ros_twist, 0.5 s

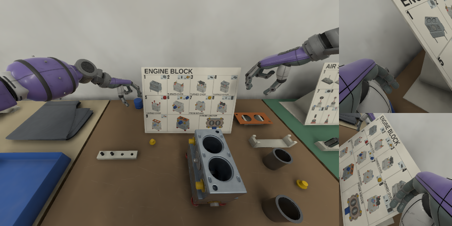R 531 -317 1043, 0 0 -100, 71 71 -1, 38, tips 15 20 124, 24 73 125, 6 74 125, -10 40 66. L 639 184 907, -13 -32 -94, -81 57 -8, 67, tips 15 -6 124, 24 -88 125, 6 -88 125, -10 -40 66. Base. Head 0 45. Camera 182 0 1265, 71 0 -71, 0 -100 0

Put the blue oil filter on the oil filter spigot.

right_twist: {linear: {x: 0.000, y: 0.000, z: 0.000}, angular: {x: 0.00, y: 0.00, z: 0.00}}
right_gripper: {position: 0.039}
right_thumb: {thumb_x: 0.000, thumb_y: 0.000, thumb_z: 0.000}
right_index: {index_x: 0.000, index_y: 0.000, index_z: 0.000}
right_middle: {middle_x: 0.000, middle_y: 0.000, middle_z: 0.000}
right_ring: {ring_x: 0.000, ring_y: 0.000, ring_z: 0.000}
left_twist: {linear: {x: 0.110, y: 0.003, z: -0.014}, angular: {x: 0.51, y: -0.24, z: -0.25}}
left_gripper: {position: 0.067}
left_thumb: {thumb_x: 0.000, thumb_y: 0.000, thumb_z: 0.000}
left_index: {index_x: 0.000, index_y: 0.000, index_z: 0.000}
left_middle: {middle_x: 0.000, middle_y: 0.000, middle_z: 0.000}
left_ring: {ring_x: 0.000, ring_y: 0.000, ring_z: 0.000}
cmd_vel: {linear: {x: 0.000, y: 0.000}, angular: {z: 0.000}}
head: {pan: 0.00, tilt: 0.00}
